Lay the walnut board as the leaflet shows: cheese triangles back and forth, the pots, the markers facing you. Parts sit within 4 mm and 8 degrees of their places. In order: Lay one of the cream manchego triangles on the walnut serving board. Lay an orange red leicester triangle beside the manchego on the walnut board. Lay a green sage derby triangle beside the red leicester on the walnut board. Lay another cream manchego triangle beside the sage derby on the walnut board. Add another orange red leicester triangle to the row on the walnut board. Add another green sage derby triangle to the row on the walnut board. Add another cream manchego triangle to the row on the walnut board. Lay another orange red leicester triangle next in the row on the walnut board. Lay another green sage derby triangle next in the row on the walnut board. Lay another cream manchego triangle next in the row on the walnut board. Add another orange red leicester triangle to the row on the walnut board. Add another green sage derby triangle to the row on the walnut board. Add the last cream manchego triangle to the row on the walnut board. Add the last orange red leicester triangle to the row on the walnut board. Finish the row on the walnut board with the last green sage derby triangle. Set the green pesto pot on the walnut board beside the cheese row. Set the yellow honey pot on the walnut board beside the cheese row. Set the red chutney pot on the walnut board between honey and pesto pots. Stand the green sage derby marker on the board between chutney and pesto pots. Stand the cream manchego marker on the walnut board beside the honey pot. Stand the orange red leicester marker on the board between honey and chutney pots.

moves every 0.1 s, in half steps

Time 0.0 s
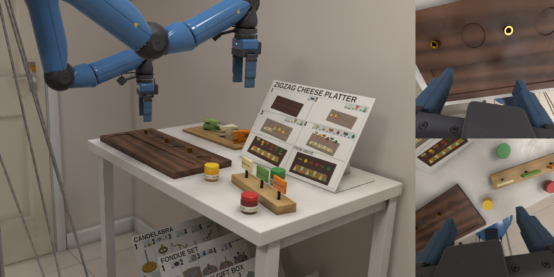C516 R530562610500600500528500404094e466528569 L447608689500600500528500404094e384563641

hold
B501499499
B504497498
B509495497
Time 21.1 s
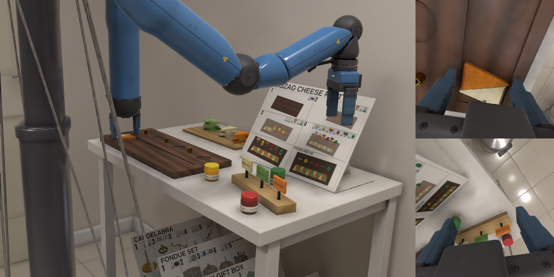C516 R591578566500600500513500401094e522544536 L427627699500600500422500437086e440579620

L554472530500468500500
L577480543500454500500
L598482554500442500500
L612480563500432498500
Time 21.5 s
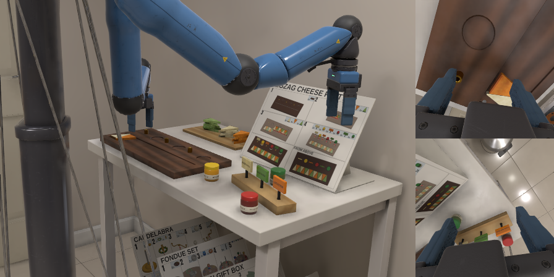C516 R591578566500600500513500401094e522544536 L443622707499600500447500415086e442578629

L617476564500430498500
L619472566500428498500
L619470566500428498500
L619472566500430498500
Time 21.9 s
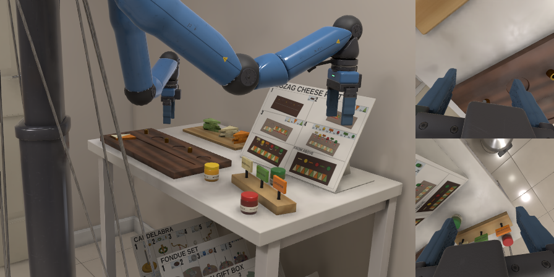C516 R591578566500600500513500401094e522544536 L469616722499600500498500400086e450573646

L619478566500430498500
L619484566502428500500
L614490562502430500500
L606494559502436498500
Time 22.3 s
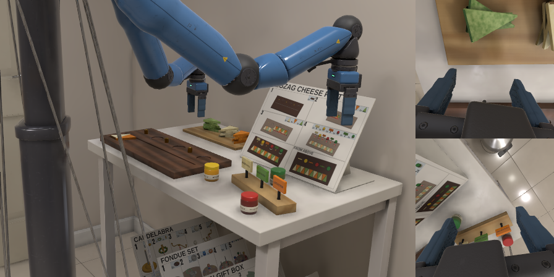C516 R591578566500600500513500401094e522544536 L495613736499600500550500413086e464561663

L585496548502448498500
L563496536500462498500
L536498522500476498500
L517498511502488498500
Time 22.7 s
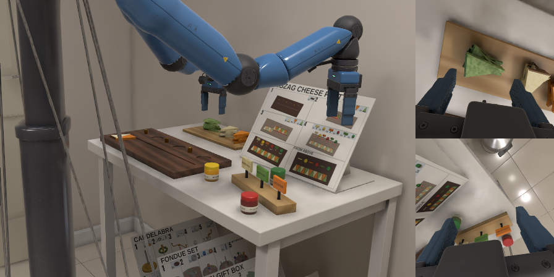C516 R591578566500600500513500401094e522544536 L510612744499600499574500432086e473549674

hold
hold
hold
hold
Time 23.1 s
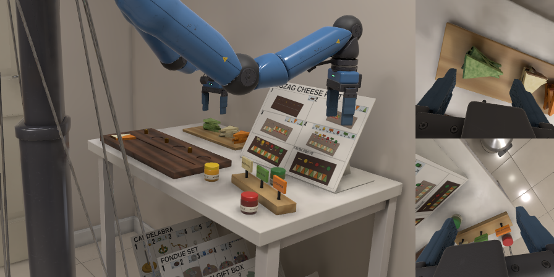C516 R591578566500600500513500401094e522544536 L511612744500600500575500433086e473549674

L500506502
L498514502
L498522500
L498528500
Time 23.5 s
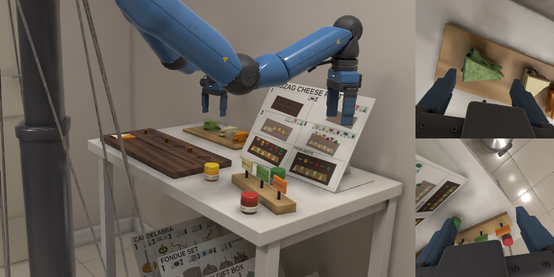C516 R591578566500600500513500401094e522544536 L511615745500600500575500433086e474548674

L498530500
L498526500
L500520500
L500514500
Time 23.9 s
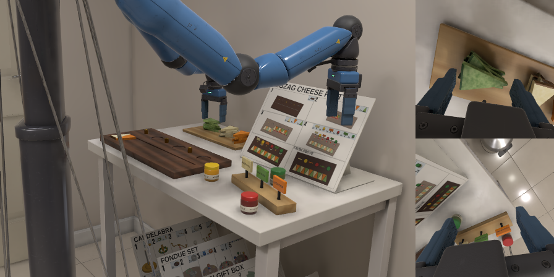C516 R591578566500600500513500401094e522544536 L510621745500600500575500433086e474547675

L500508500
L500502500500502502485
L500500500
L500500500500500500500
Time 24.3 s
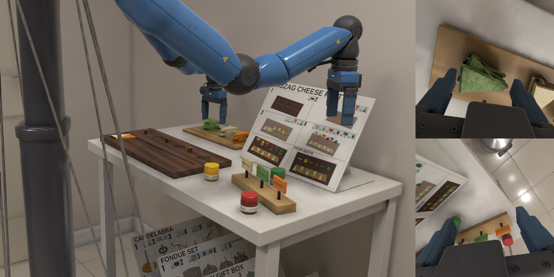C516 R591578566500600500513500401094e522544536 L511622745499600500574500433086e475546676

hold
hold
hold
hold
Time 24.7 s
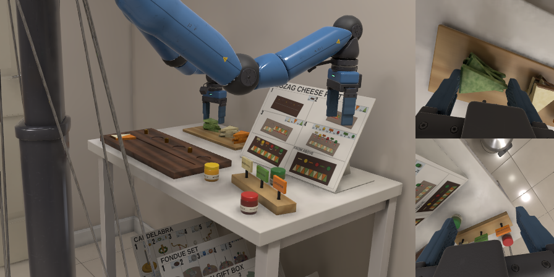C516 R591578566500600500513500401094e522544536 L511623745500600500574500433072e474546676

L498494498
L496488496500498500500
L487478493500494500500
L473472484500486500500
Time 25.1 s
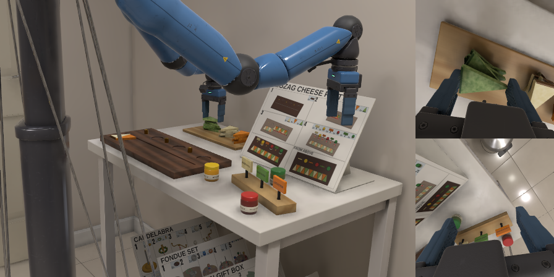C516 R591578566500600500513500401094e522544536 L509620744500600500576500435072e473549674

L448486465500474500500
L424504449500464500500
L405516436500454500500
L395524431500448500500
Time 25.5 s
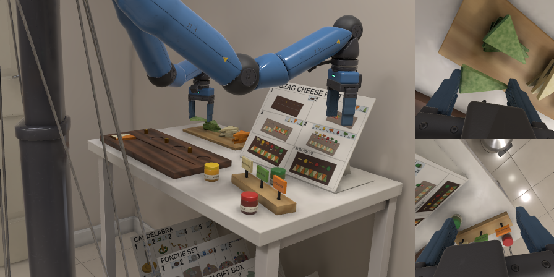C516 R591578566500600500513500401094e522544536 L494619734500600500590500456072e462564661

L389524425500444500500
L387520425498444500500
L389514425498444500500
L389508425498444502500
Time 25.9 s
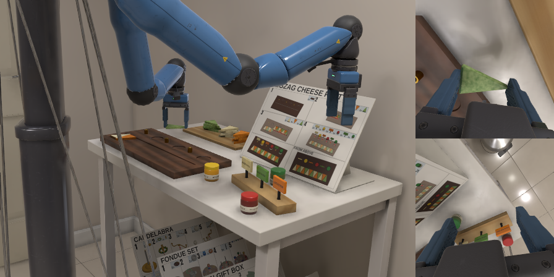C516 R591578566500600500513500401094e522544536 L470624718500600500600500497072e449575641

L387504425498444502500
L387502425500444500500
L391500427500444500500
L399500433498448502500
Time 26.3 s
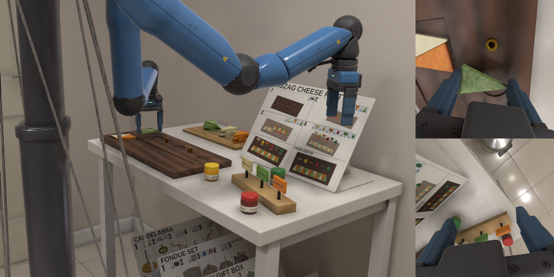C516 R591578566500600500513500401094e522544536 L446624702501600500592499538072e442579623

L418502445498458502500
L439502460500470502500
L462500476500482502500
L481500489498490500500
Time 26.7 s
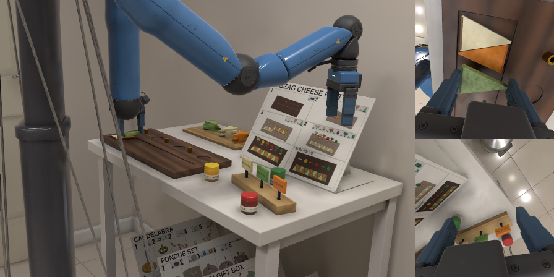C516 R591578566500600500513500401094e522544536 L432624693500600500581500559072e441580615

hold
hold
L500500500500500502500
hold
